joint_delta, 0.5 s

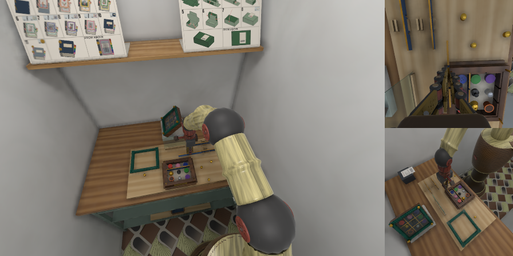R joints -26 35 27 77 -1 41 98, 627 285 119, 1 0 -100, -95 -31 -1, 3. Torso joints 338. Base. Camera 59 205 988, 67 8 -74, 12 -99 0

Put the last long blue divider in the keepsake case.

R412408546610504442585497
